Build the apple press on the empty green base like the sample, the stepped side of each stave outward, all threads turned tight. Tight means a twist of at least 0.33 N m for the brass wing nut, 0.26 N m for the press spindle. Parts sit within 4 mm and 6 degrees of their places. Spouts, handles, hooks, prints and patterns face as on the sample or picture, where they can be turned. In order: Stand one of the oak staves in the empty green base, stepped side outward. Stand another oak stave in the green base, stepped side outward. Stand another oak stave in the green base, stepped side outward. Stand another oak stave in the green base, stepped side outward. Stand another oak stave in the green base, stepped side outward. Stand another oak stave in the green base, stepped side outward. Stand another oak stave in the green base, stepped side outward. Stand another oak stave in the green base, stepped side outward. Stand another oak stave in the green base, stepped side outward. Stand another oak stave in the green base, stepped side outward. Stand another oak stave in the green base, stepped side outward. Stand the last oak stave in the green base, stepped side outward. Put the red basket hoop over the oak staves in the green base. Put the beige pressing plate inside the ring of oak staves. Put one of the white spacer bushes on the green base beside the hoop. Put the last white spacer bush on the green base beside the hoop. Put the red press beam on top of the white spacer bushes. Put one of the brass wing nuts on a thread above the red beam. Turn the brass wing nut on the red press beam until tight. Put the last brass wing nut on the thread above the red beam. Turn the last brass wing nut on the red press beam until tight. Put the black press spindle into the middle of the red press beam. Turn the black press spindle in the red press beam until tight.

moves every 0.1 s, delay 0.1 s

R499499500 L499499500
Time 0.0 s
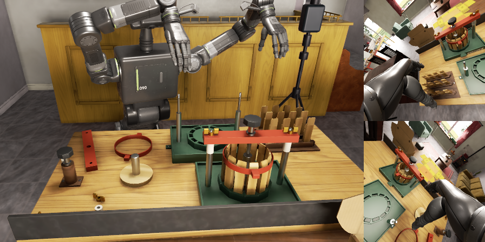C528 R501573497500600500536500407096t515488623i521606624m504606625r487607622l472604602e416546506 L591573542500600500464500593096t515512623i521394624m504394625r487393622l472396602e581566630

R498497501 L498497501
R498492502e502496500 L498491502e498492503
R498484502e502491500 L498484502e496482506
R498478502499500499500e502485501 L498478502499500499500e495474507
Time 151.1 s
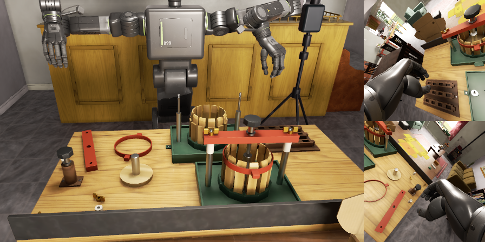C528 R392575507500600500532500405030t515524624i521569625m504569625r488570622l472572609e357557596 L591587518506600503446501584019t515471625i524436626m507436626r490460566l479461560e623533595

L559478510499535502500
L556479509500534502500
L554479509501533502500
L544483507501527502500
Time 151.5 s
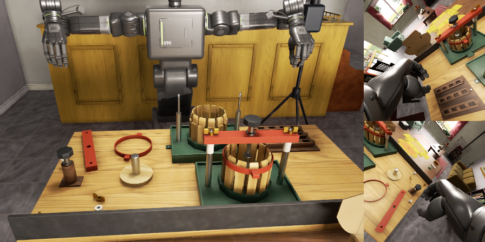C528 R392575508500600500532500405030t515524624i521569625m504569625r488570622l472572609e357557596 L614578522502600500492500600019t515471625i524436626m507436626r490460566l479461560e630551617

L533489505500521501500
L520499502500513500500
L510508501500507500500
L503508500
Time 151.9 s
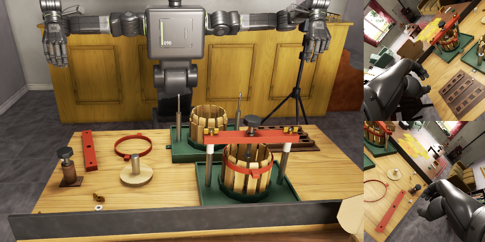C528 R392575507500600500532500405030t515524624i521569625m504569625r488570622l472572609e357557596 L626575524500600500518500598019t515471625i524436626m507436626r490460566l479461560e631553619

hold
L499500500
hold
hold
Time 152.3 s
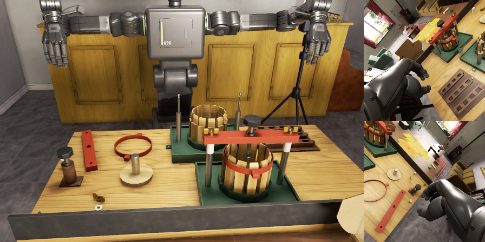C528 R392575507500600500532500405030t515524624i521569625m504569625r488570622l472572609e357557596 L627576524500600500519500598019t515471625i524436626m507436626r490460566l479461560e631554620

hold
hold
L499500499
hold
L499500499
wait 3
B507502500
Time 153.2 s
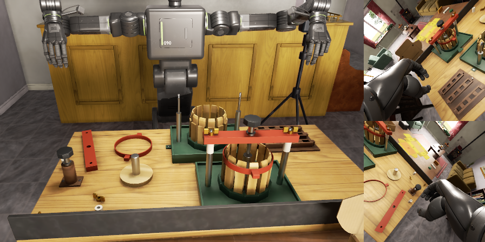C528 R392575507500600500532500405030t515524624i521569625m504569625r488570622l472572609e357557596 L626577524500600500519500598019t515471625i524436626m507436626r490460566l479461560e631554620

B520506500
B535510500
B545512500
B551514500
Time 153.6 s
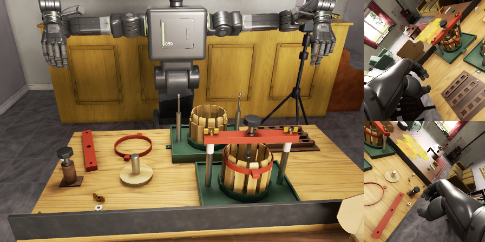C528 R395575499500600499532499405030t515524624i521569625m504569625r488570622l472572609e360557588 L629576515500600499519501598019t515471625i524436626m507436626r490460566l479461560e633553612

B551514499
B544512499
B532509500
B518505500
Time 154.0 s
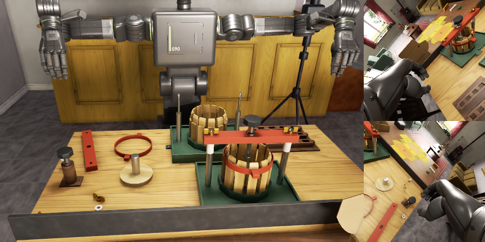C528 R404576476500600501532501405030t515524624i521569625m504569625r488570622l472572609e367557568 L638578491499600500519500598019t515471625i524436626m507436626r490460566l479461560e641554591

hold
hold
hold
hold
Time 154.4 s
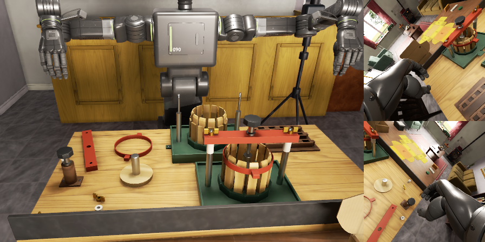C528 R403575476500600500532500405030t515524624i521569625m504569625r488570622l472572609e368556565 L638576492500600499519501598019t515471625i524436626m507436626r490460566l479461560e642554587

hold
hold
hold
hold
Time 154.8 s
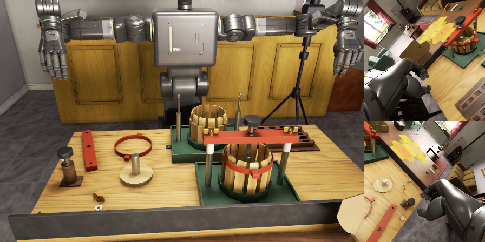C528 R404575475500600500532500405030t515524624i521569625m504569625r488570622l472572609e368557564 L638577490500600500519500598019t515471625i524436626m507436626r490460566l479461560e642554587

hold
hold
hold
Rt500496501i500505501m500497498r500499499
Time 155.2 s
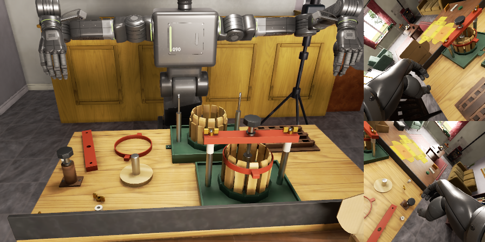C528 R404575475500600500532500405030t515524624i521569625m504569625r488570622l472572609e368557564 L638577491500600500519500598019t515471625i524436626m507436626r490460566l479461560e642554587

Rt500485502i498517502m501483486r501487493l501494499
Rt500473501i496528500m501476469r502474476l505478489
Rt500470498i495528497m501480460r502472456l507468471
Rt500478497i496519496m501493469r503484459l504475458
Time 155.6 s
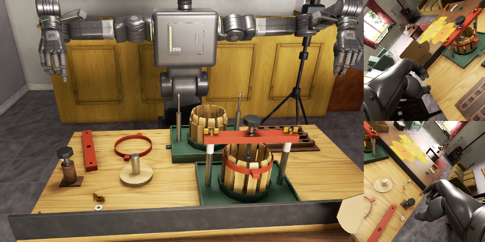C528 R404575475500600500532500405051t515504626i518592627m505547601r488548604l475555602e368557564 L638577491500600500519500598019t515471625i524436626m507436626r490460566l479461560e642554587

Rm501498485r501497474l503491467
Rm501499494r500501489l500499483
Rm500500495r500501494l501500495
Rl500501496
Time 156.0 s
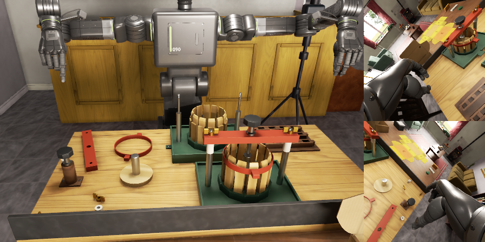C528 R404575475500600500532500405071t515488623i515606624m506543578r491540568l479538563e368557564 L638577491500600500519500598019t515471625i524436626m507436626r490460566l479461560e642554587

hold
hold
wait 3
R501499500500499500500t500504501i500489502
R503500501500497500500t500509501i500484501
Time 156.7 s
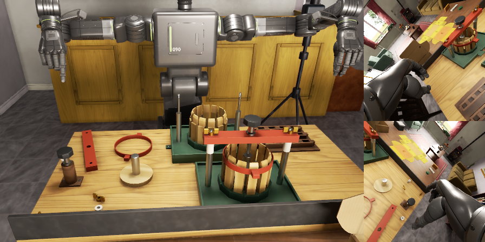C528 R404575475500600500532500405072t515488623i515605624m506544574r490540566l479539560e368557564 L638577491500600500519500598019t515471625i524436626m507436626r490460566l479461560e642554587

R508510502500494500500t500512501i500484496
R513525504500490500500t500512499i500488489
R519540506500486500500t500511494i501488483
R523549507500482500500t500512487i501490488
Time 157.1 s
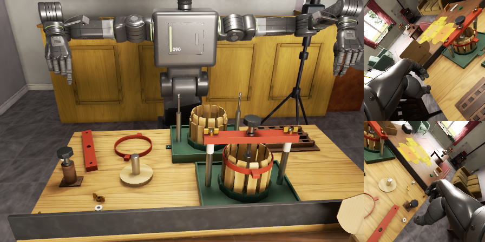C528 R408582476500600500542500409046t515503624i515583617m506544574r490540566l479539560e368557565 L638577491500600500519500598019t515471625i524436626m507436626r490460566l479461560e642554587

R526554508500480500500t501511484i501490494
R526555508500480500500t501510488i500497499
R526556508500480499500t500507496
R527556508500479499500t500506499i501493498m500500499r500500499l500500499
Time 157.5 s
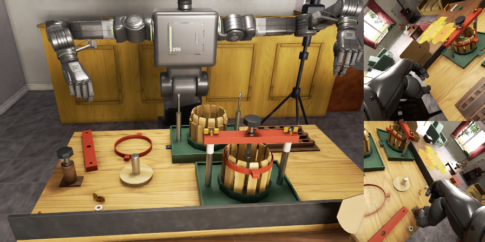C528 R418604480499600500566500425026t516517607i516573608m506544574r490540566l479539560e368558566 L638577491500600500519500598019t515471625i524436626m507436626r490460566l479461560e642554587

R527556507500480500500t500501499i500497500m501500500r499500500l501500500
R527555507500480500500t501503499i500499500
R527556508500480500500t501509497i501493498m500500498r500501499l500500499
R526555508500480500500t500500499i500501500m499500500r500501500l500499500
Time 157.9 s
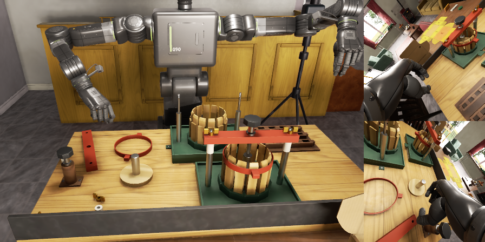C528 R430628483500600500585500447020t517522607i517570607m507544574r490540566l479539560e370565560 L638577491500600500519500598019t515471625i524436626m507436626r490460566l479461560e642554587

R526556509500479500500t500499500l500499500e512529478
R526555508500480500500m500500501r500500501l500500501e514529478
R524551507499481500500t500500501
R521546506500484500500
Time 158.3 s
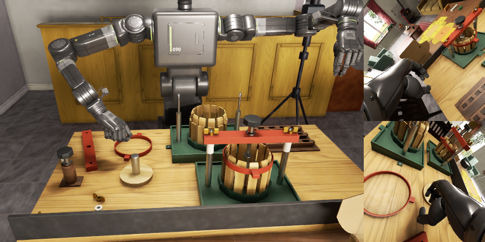C528 R441651487500600500597500474020t517523606i517571607m506544574r490541566l479539560e375577551 L638577491500600500519500598019t515471625i524436626m507436626r490460566l479461560e642554587

R513536505500489500500
R506525502
R501513501
hold
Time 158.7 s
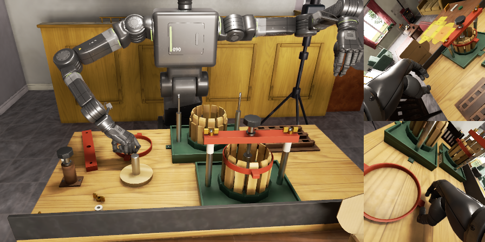C528 R446665488500600500599500487019t517523607i517571607m506544574r490541566l478539560e380587546 L638577491500600500519500598019t515471625i524436626m507436626r490460566l479461560e642554587

hold
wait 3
R499498499
R499498499500499500500
hold
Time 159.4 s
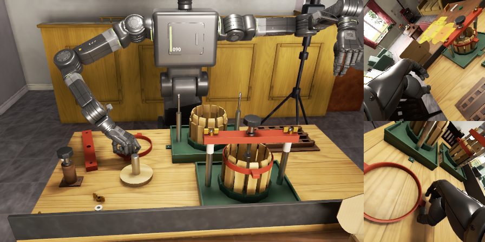C528 R446665488500600500599500487019t517523607i517571607m506544574r490541566l478539560e380588546 L638577491500600500519500598019t515471625i524436626m507436626r490460566l479461560e642554587

hold
R500509500
R500517500
R500520500
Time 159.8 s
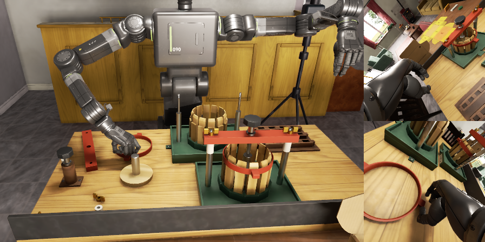C528 R446666488500600500599500487019t517523607i517571607m506544574r490541566l478539560e381588546 L638577491500600500519500598019t515471625i524436626m507436626r490460566l479461560e642554587

R499516499
R500509500
hold
Rt501503500i500498501
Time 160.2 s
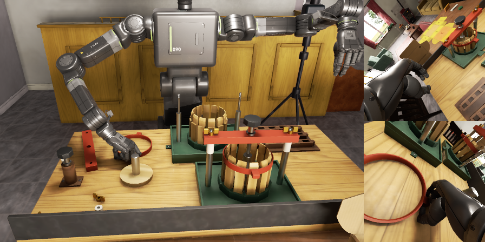C528 R446673488500600500599500487019t517523607i517570607m506543573r490541566l478539560e383592545 L638577491500600500519500598019t515471625i524436626m507436626r490460566l479461560e642554587

Rt501505500i500496501
Ri501495501
Ri500495500
Rt500502500i501495500
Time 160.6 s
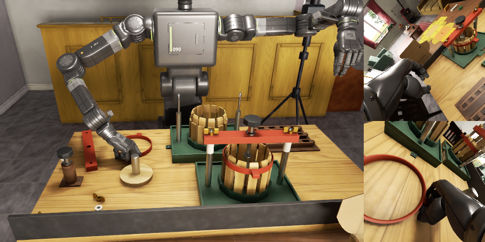C528 R446672488500600500599500487013t517527607i517567608m506543573r490541566l478539560e383592545 L638577491500600500519500598019t515471625i524436626m507436626r490460566l479461560e642554587

Ri500495500
Rt500502500i501495501
Rt500499499i500499500
Rt501508496i502492496m500500499r500500498l501500498
Rt502517491i503485490m500500497r500500497l501500497
